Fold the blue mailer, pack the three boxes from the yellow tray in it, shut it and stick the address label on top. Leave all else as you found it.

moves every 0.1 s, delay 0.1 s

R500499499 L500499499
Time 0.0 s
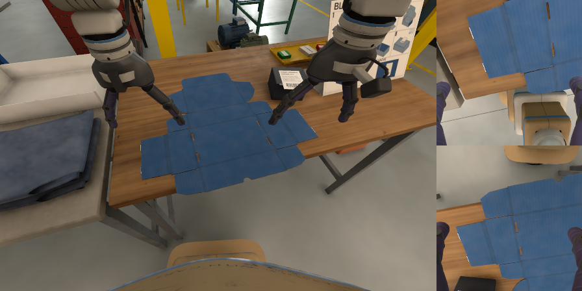C553 R545563314500600500400500494126t500426646i500574647e589483281 L458569317500600500600500506126t500575646i500426647e417488281 E497553

R500497498e500502504 L500497499
R500491498e502502509 L500491498e500496503
R499483499e503498512 L500483498e499491504
R499477499e502493512 L499477499e500485503
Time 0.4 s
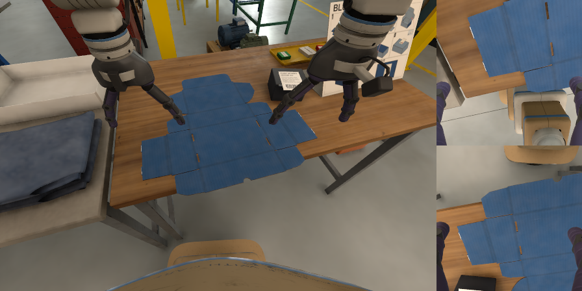C553 R545563314500600500400500494126t500426646i500574647e589485282 L458568317500600500600500506126t500575646i500426647e417489281 E497553

R499473498e500490510 L499473499e502482501
R500474498e499487507 L499473499e502482501
R500476499e498483504 L500476498e502482502
R500477499e497480501 L500478498e502482502
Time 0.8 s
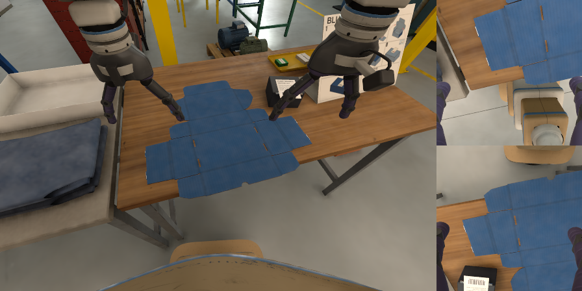C553 R545561316500600500400500494126t500426646i500574647e590489287 L458567319500600500600500506126t500575646i500426647e417490283 E497553

R499478499e497480501 L500478499e502483502
R499478499e498480501 L500478499e501483502
R499479499e498480501 L500480499e501484503
R500478498e498479500 L499479499e501483503
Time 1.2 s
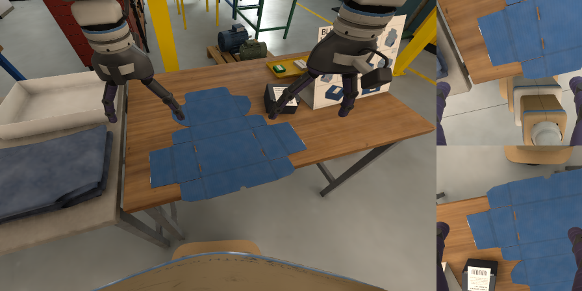C553 R544561317500600500400500494126t500426646i500574647e590490288 L458567320500600500600500506126t500575646i500426647e417492284 E497553

R500480498e499481501 L499480498e501485503
R499485499e499483503 L500484498e500487505
R499491499e499490503 L500491499e500494505
Le500500503
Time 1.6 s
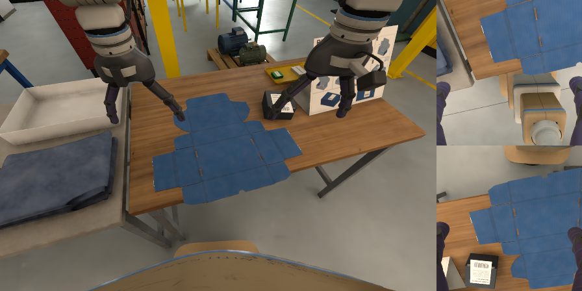C553 R544563317500600500400500494126t500426646i500574647e590491288 L458569320500600500600500506126t500575646i500426647e416494286 E497553

hold
hold
R500498498
hold
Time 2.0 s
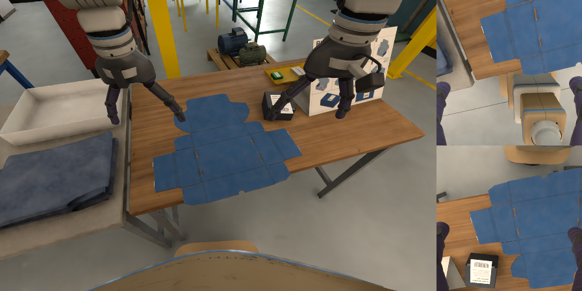C553 R544563317500600500400500494126t500426646i500574647e590490289 L458569320500600500600500506126t500575646i500426647e416494287 E497553

B499497502
B496488509
B492476518
L503498497 B488465526
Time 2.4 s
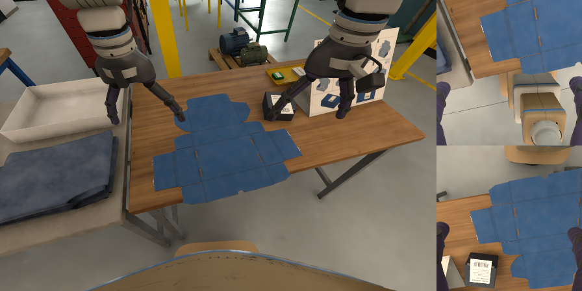C553 R545563317500600500400500494126t500426646i500574647e592490288 L458569320500600500600500506126t500575646i500426647e418494286 E497553

B485457531
B484452534
B484449536
B484450537
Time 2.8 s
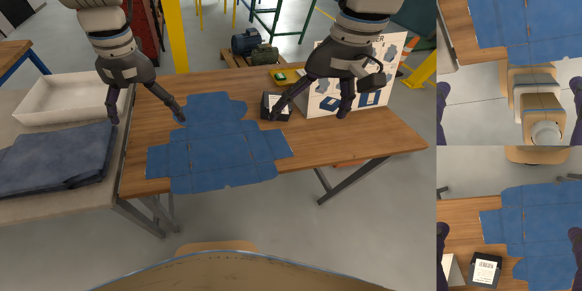C553 R544563317500600500400500494126t500426646i500574647e590490289 L458569320500600500600500506126t500575646i500426647e416494287 E497553

B485455533
B487462527
B490471521
B495484512
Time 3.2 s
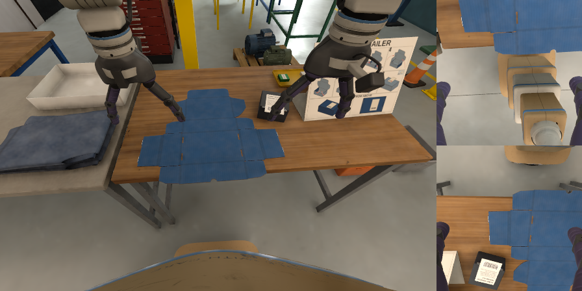C553 R544563317500600500400500494126t500426646i500574647e588490289 L458569320500600500600500506126t500575646i500426647e414494288 E497553

hold
hold
hold
hold
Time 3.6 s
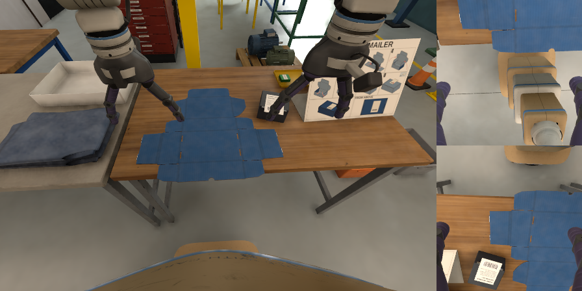C553 R544563317500600500400500494126t500426646i500574647e589490289 L457569320500600500600500506126t500575646i500426647e416494286 E497553

hold
hold
hold
hold
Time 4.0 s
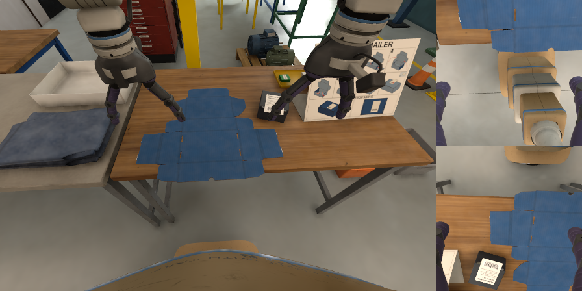C553 R544563317500600500400500494126t500426646i500574647e590490289 L458569320500600500600500506126t500575646i500426647e416494287 E497553

hold
hold
E502497
E508488
E514480
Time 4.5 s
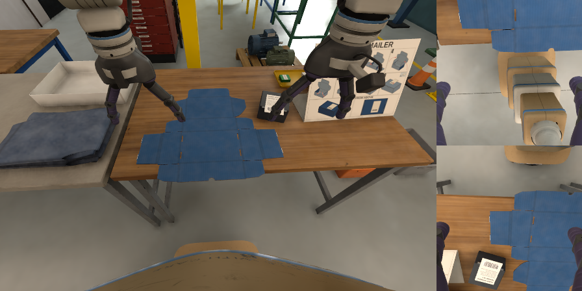C553 R545563317500600500400500495126t500426646i500574647e590490288 L458569320500600500600500506126t500575646i500426647e416494287 E497553

E513481
hold
hold
hold
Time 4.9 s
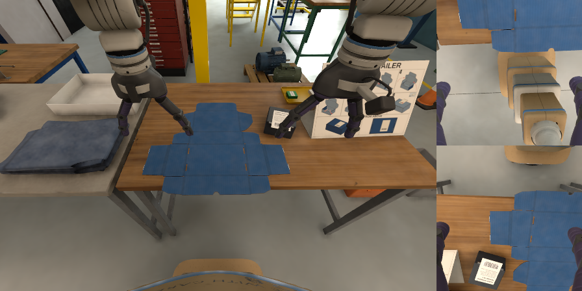C549 R549565314500600500400500500126t500426646i500574647e593492282 L463570321500600500600500501126t500575646i500426647e419496290 E500549

hold
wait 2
R500505505501501502500t500503500i500497500e502502501 L497505504498493497500t500497500i500504500e497503501
R500512511503501504500t500512500i500488500e505504501 L495512509496486494500t500488500i500512500e492505502
R499515514504501505500e506505501 L494514511495483492500t500488500i500512500e489506502
